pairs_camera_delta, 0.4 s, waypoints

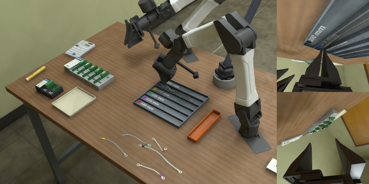R -50 -229 1479, -81 58 -3, 26 33 -91, 75. L 115 -43 1362, -48 57 67, -29 62 -73, 5. Camera 878, -8 -77 -64

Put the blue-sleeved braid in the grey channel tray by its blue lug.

L: position x=+0 y=+11 z=+11 rotation rx=+0.2 ry=+0.0 rz=+0.1 grip=-5
